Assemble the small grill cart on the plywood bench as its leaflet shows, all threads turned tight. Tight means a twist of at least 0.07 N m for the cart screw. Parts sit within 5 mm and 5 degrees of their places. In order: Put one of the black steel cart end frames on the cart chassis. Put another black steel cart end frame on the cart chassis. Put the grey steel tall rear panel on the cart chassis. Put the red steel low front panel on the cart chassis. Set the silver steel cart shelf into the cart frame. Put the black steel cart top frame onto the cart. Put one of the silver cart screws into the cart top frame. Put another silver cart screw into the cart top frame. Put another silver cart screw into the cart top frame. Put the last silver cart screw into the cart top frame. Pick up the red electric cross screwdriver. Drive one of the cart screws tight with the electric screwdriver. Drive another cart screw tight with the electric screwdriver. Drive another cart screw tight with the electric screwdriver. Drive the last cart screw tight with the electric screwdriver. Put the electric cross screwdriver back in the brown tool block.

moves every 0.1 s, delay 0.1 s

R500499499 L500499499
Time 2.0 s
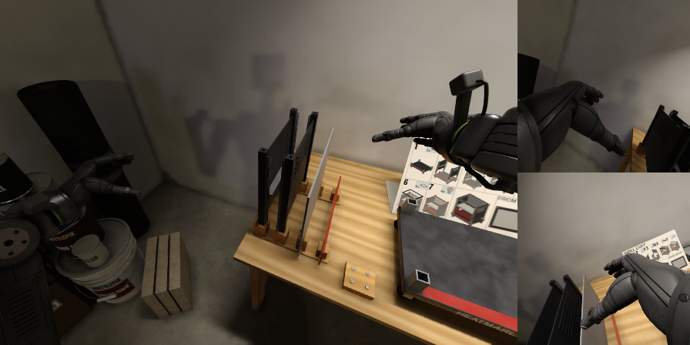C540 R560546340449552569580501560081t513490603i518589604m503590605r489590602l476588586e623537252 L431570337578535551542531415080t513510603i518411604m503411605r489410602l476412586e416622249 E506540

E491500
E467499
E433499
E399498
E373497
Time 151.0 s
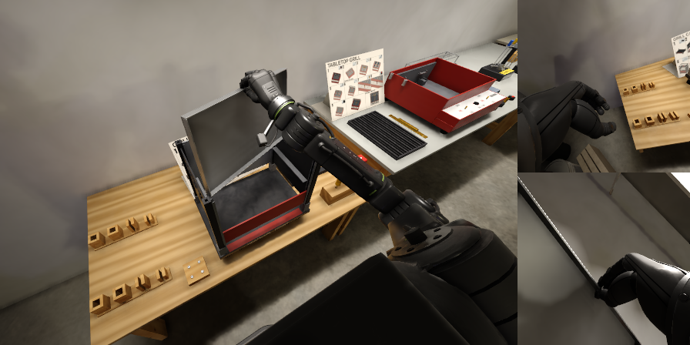C548 R489565381449538577470408525000t511531604i517540604m504539605r490537602l477540592e578599307 L363603247525594524570500428022t513479604i518443605m503444605r490442602l477441592e405583158 E471549

R511536481500511500500e485535458
R511534480500512500500e482534456
R511532480500512500500i498484491e480532454
R511530479499513500500e478529452
R511529480499513500500e475526451
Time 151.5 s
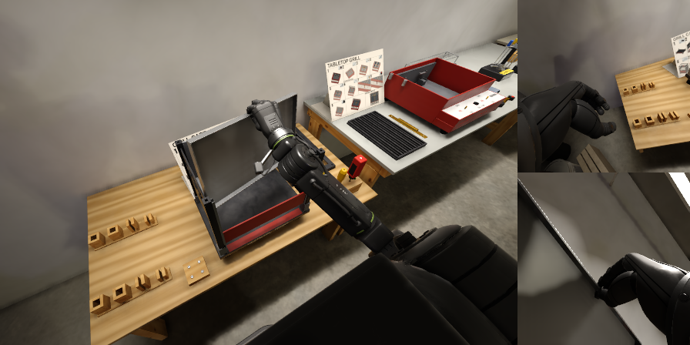C548 R493579375461537584474408529000t511530604i517540604m504539605r490538602l477540592e572613290 L363603247525594524570500428022t513479604i518443605m503444605r490442602l477441592e405583158 E471549

R510528480499512500500t506543469i498484491e474522451
R509527482500511500500e473519452
R507523484500509500500e474514458
R505521487499507500500e477510465
R502517493498505500500e484506479
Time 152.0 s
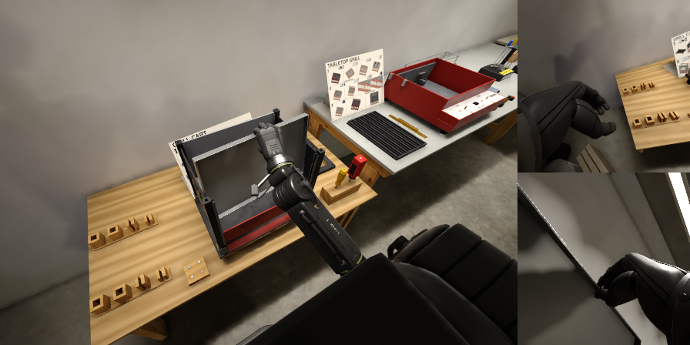C548 R497591368475537589479408533000t511531604i517540604m504540605r490538603l477540592e562622271 L363603247525594524570500428022t513479604i518443605m503444605r490442602l477441592e405583158 E471549

R499514499497504499500e492503494
R494511508495502498500e500499514
R490509517493501496500e505496531
R485510527489501495500r501493496e505492546
R481514536486500493500e500489554
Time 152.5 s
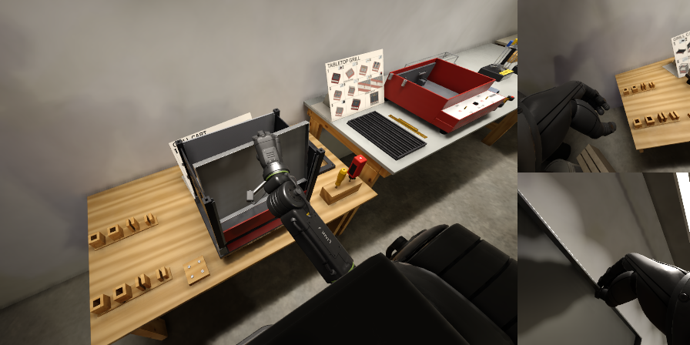C548 R496596369480541589478410537000t511531604i517541604m504540605r490539603l477540592e559623270 L363603247525594524570500428022t513479604i518443605m503444605r490442602l477441592e405583159 E471549

R477519543484500492500e493487558
R476525547483500492500t506541470m502483489r504490494e487486556
R476531547484500492500e481486550
R477536544485500493500e477486542
R479538539487500494500e475487534
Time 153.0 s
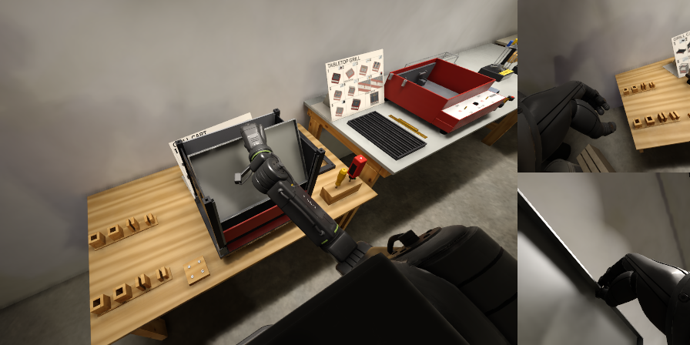C548 R487604385486559580470421553000t511532603i517541604m503541606r489541603l477540592e555619291 L363603247525594524570500429022t513479604i518443605m503444605r490442602l477441592e406583158 E471549

R481541535488500494500
R484543530489500495500
R486545526490500496500
R489544521492501497500
R492542517494501498500t507539472i498482490m503482488r503487493
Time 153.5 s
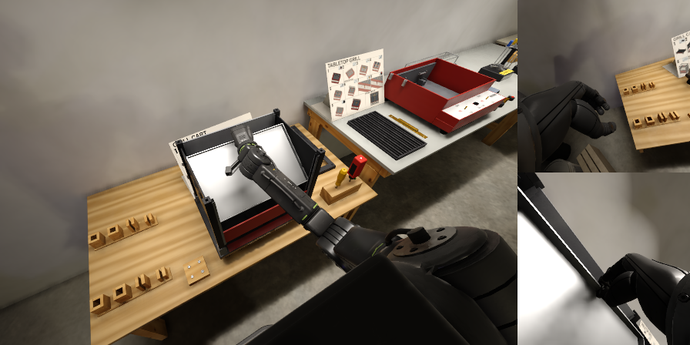C548 R479623400492573568463434566000t510533603i517541604m503542606r489543604l477540592e543614302 L363603247525594524570500429022t513479604i518443605m503444605r490442602l477441592e406583158 E471549

R494540512495501498500
R496537509m503482487r503485492
R497534506497500499500
R499530504e487497503
R500526502498500499500t509537473m503481486r500486492e490497504
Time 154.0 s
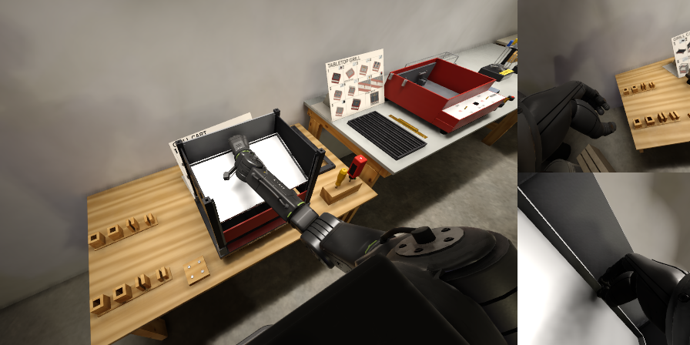C548 R476637405495576564461439569000t509534602i518542605m503543607r491545605l477540592e537613303 L363603247525594524570500429022t513479604i518443605m503444605r490442602l477441592e406583158 E471549

R500522501e491497503
R501518501498501500500
R501515500t510536475m503480486r504482490
R502514500498501500500
R501513499
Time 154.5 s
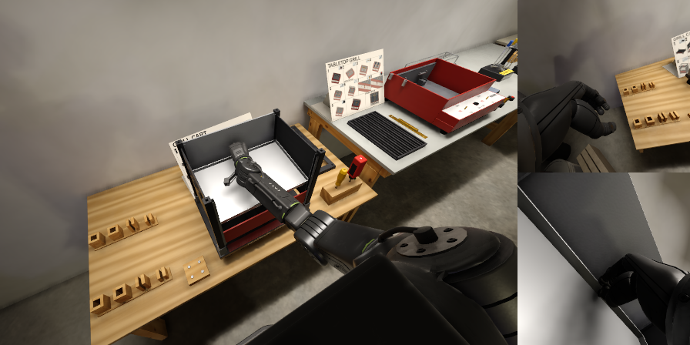C548 R475647406495578562460441570000t508534602i518542605m503543607r487545604l477540592e533612304 L363603247525594524570500428022t513479604i518443605m503444605r490442602l477441592e406583158 E471549

hold
R501506499
hold
hold
hold
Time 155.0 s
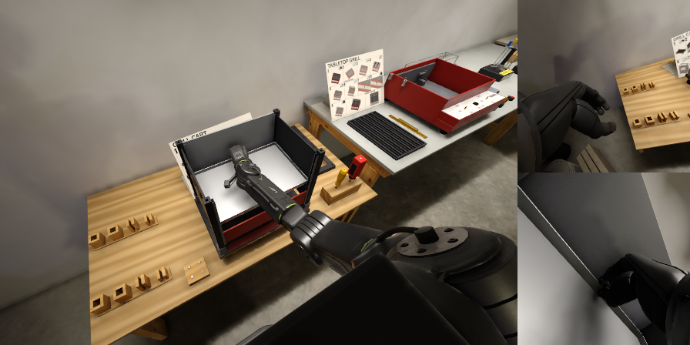C548 R475650406496578562460442571000t509535602i518542605m503543607r488546604l477540592e531612304 L363603247525594524570500428022t513479604i518443605m503444605r490442602l477441592e406583158 E471549

R502501499t508529483i498485492m502485490r503487493
R503502498t503511496i499495498m501495497r501495498
R503502497t500499500i500501500m500501500r500501500
R503501496t500498500m500501500l500502500
R503498496t500497500i500500499m500501499r500501499l500503500
R504495496t500497500i500500499m500501498r500501499l499503500
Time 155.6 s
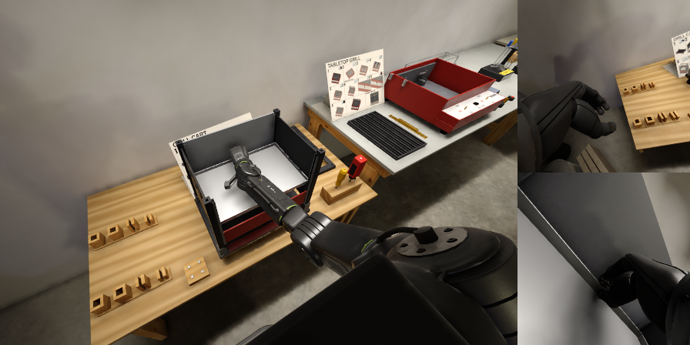C548 R476651405496579562460442571001t509533602i518547606m502547609r489548604l477541592e532612303 L363603247525594524570500428022t513479604i518443605m503444605r490442602l477441592e406583158 E471549

R504487496t500494501i500503499m500507499r500506499l500506500
R505478494t502493502i499505499m500511498r501507499l500510500
R506469491t503494502i499505499m501510497r501505499l500510500
R508463488t503497502m501507496r501501499l500506500
R508461486i500501500m501502497l500505500
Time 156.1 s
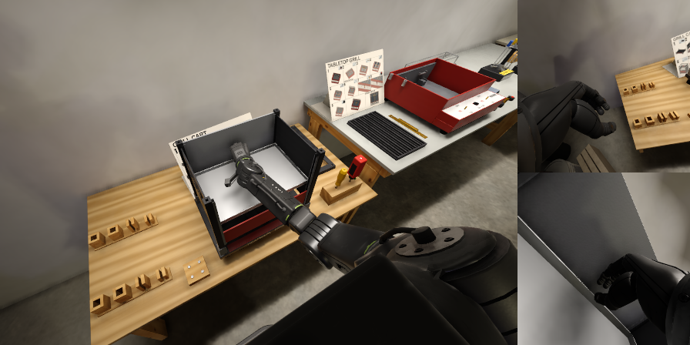C548 R477644403496579562461442571016t511526604i518552605m503557606r489554603l476551592e536613303 L363603247525594524570500428022t513479604i518443605m503444605r490442602l477441592e406583158 E471549

R509458484m500497500
R512450481501499500500t501500500m500496501
R515443478502497500500e537495504
R518437477503494501500
R521435477504490500500
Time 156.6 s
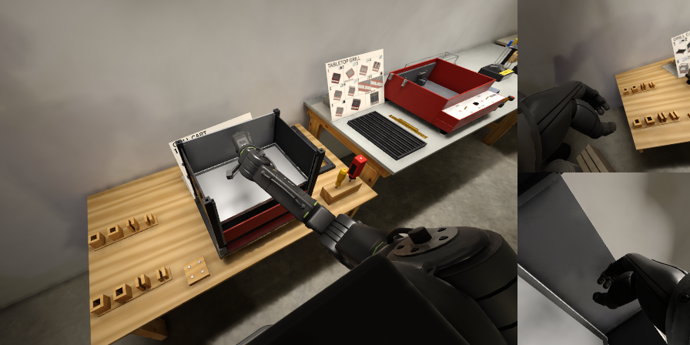C548 R481625396495578562460441570015t512526604i518553605m503554605r490553602l476555592e548613303 L363603247525594524570500428022t513479604i518443605m503444605r490442602l477441592e406583158 E471549

R524434479505487500500
R527436482505484499500
R531442486503481498500
R534451490500479495500
R535463496495479493500
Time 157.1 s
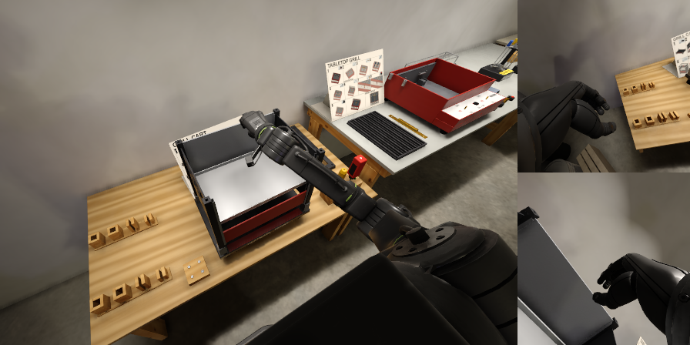C548 R490600389484575564446439558014t513526604i518553605m503553605r490553602l476555592e568604308 L363603247525594524570500428022t513479604i518443605m503444605r490442602l477441592e406583158 E471549

R535474500492480491500
R535482504490481490500
R536486506489482490500
R537486508489482490500
R537486509489483490500
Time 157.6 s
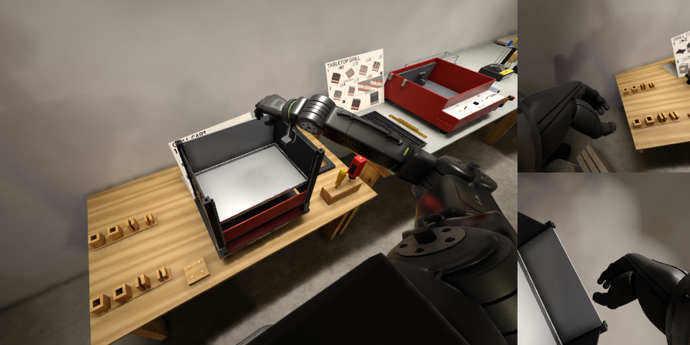C548 R503592389479584550424453546014t513526604i518553605m503553605r490553602l476555592e590578314 L363603247525594524570500428022t513479604i518443605m503444605r490442602l477441592e405583158 E471549

R537486508489483490500
R535486507489482490500
R533487506489481490500
R531487505489481491500
R527489504490483492500
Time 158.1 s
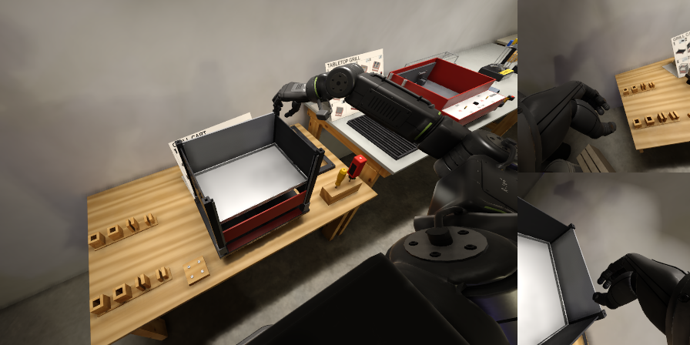C548 R517588392482593532410472532014t513526604i518553605m503553605r490553602l476555592e594565316 L363603247525594524570500428022t513479604i518443605m503444605r490442602l477441592e405583158 E471549

R522491502492486493500
R515494501495491495500
hold
hold
hold
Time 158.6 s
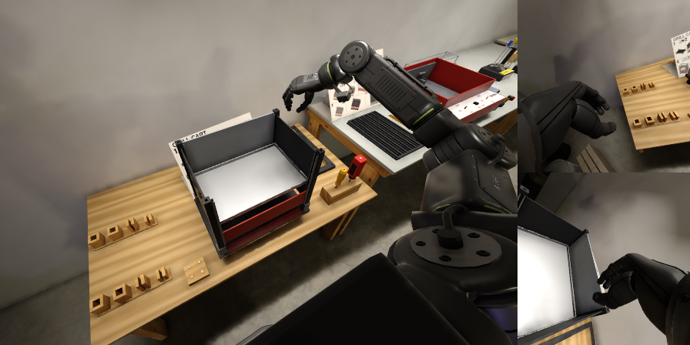C548 R524585393485597521404481520014t513526604i518553605m503553605r490553602l476555592e590564319 L363603247525594524570500428022t513479604i518443605m503444605r490442602l477441592e405583158 E471549

hold
hold
hold
hold
R501499500
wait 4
Rt500496501i500505502m500497498r500499499
Rt500485502i499517503m501487488r500491494l502496499
Rt500473501i497529501m501485474r501483479l505484489
Rt500469498i496530497m501487465r502481463l507476473
